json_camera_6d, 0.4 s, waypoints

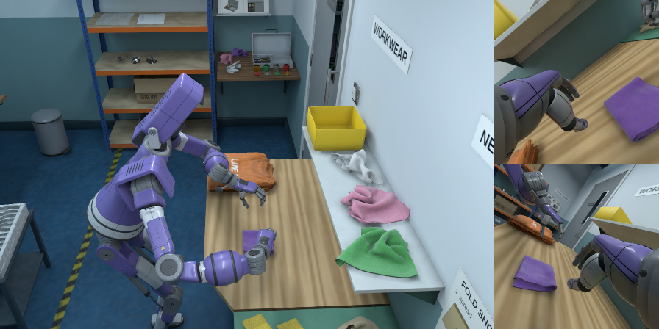R 72 310 1705, 16 37 91, 25 -91 33, 30, tips 15 24 124, 21 69 125, 4 69 125, -13 70 121. L 33 179 1940, 31 81 50, -95 21 25, 50, tips 15 -14 124, 21 -80 125, 4 -79 125, -13 -80 122. Base. Camera 2141, 1 -83 -56
{"right": {"position": [0.072, 0.310, 1.705], "rotation": [-0.955, -0.171, 0.242, 0.247, -0.911, 0.330], "gripper": 0.030, "thumb": [0.015, 0.024, 0.124], "index": [0.021, 0.069, 0.125], "middle": [0.004, 0.069, 0.125], "ring": [-0.013, 0.070, 0.121]}, "left": {"position": [0.033, 0.179, 1.940], "rotation": [-0.094, 0.553, -0.828, -0.946, 0.209, 0.247], "gripper": 0.050, "thumb": [0.015, -0.014, 0.124], "index": [0.021, -0.080, 0.125], "middle": [0.004, -0.079, 0.125], "ring": [-0.013, -0.080, 0.122]}, "base": [0.000, 0.000, 0.000]}

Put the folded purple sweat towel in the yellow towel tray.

{"right": {"position": [0.072, 0.311, 1.705], "rotation": [-0.955, -0.171, 0.242, 0.247, -0.912, 0.329], "gripper": 0.031, "thumb": [0.015, 0.024, 0.124], "index": [0.021, 0.069, 0.125], "middle": [0.004, 0.069, 0.125], "ring": [-0.013, 0.070, 0.121]}, "left": {"position": [0.009, 0.295, 1.880], "rotation": [0.039, 0.557, -0.829, -0.970, 0.222, 0.103], "gripper": 0.050, "thumb": [0.015, -0.014, 0.124], "index": [0.021, -0.080, 0.125], "middle": [0.004, -0.079, 0.125], "ring": [-0.013, -0.080, 0.122]}, "base": [0.000, 0.000, 0.000]}
